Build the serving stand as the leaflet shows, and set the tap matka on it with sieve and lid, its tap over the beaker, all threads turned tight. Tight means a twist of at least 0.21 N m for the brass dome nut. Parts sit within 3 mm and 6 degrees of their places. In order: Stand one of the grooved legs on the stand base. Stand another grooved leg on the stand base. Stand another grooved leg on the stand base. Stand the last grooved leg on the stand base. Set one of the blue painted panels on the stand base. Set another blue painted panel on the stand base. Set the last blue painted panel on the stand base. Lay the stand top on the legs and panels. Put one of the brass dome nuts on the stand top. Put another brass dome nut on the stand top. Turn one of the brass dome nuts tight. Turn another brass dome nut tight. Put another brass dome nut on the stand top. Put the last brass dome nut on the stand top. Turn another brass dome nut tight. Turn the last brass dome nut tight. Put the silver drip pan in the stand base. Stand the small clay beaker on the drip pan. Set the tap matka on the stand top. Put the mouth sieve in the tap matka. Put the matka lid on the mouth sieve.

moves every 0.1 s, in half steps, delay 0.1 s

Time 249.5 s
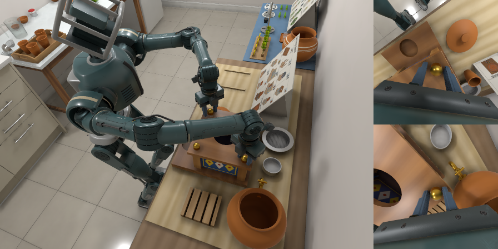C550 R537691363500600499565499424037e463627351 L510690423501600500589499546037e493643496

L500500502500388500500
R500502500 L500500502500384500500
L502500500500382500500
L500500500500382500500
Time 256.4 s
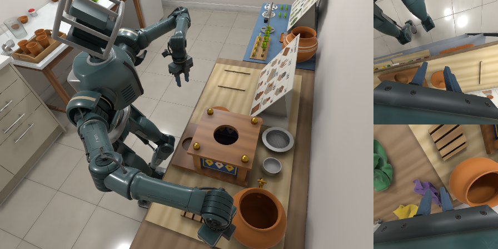C550 R507680295500600500560500580022e437631324 L479687471500600500574500567040e480642546

hold
R500500500
B500500503
B501501513
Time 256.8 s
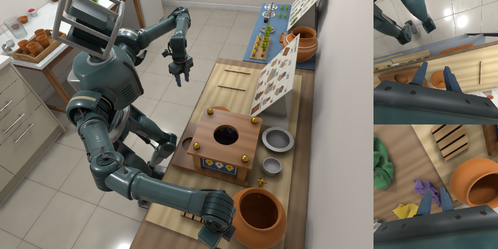C550 R507680295499600500560501580022e438631324 L479687471500600500574500567040e480642546

B501503527
B501505541
B502505552
B502506562
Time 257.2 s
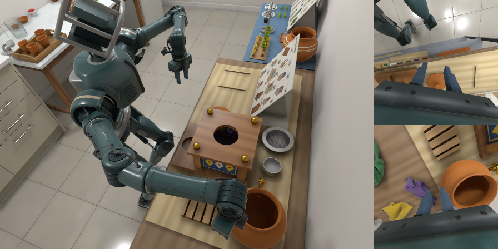C550 R518680305499600500554501584022e447631329 L478687478500600500569500572040e473642553

B502507569
B503507573
B503507574
B502507572
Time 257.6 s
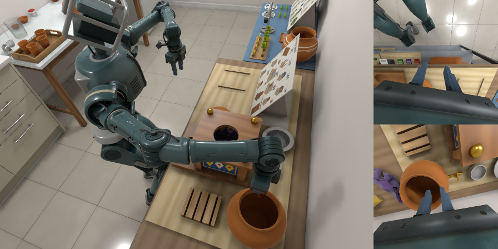C550 R545680335499600499536501593022e471631344 L472687497500600500553500585040e452642569

B502507566
B502506559
B502505549
B501503537
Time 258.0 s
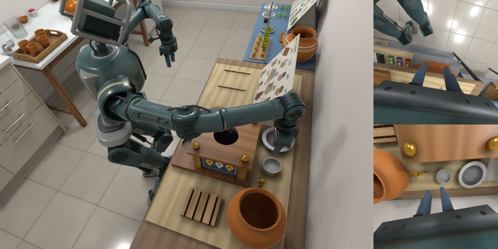C550 R566680370499600499516501599022e492631365 L461687514500600499535500594040e428642581

B501502523
B501501510
hold
hold
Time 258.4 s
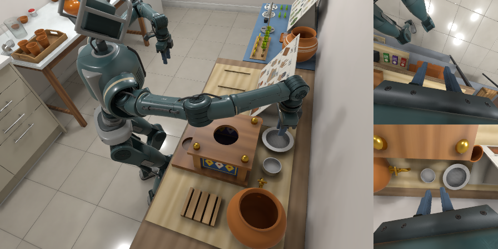C550 R573680385499600499508501600022e499631374 L457687520500600500527500596040e418642584

hold
hold
hold
R500524500
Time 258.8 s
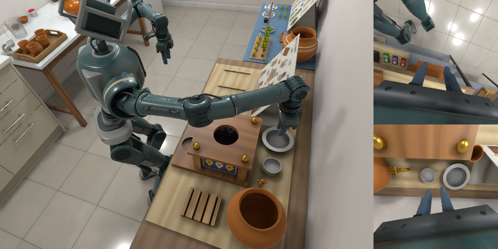C550 R573680385499600499508501600022e499631373 L457687520500600500528500596040e418642584

R498550498
R498580498
R498600498
R498608498
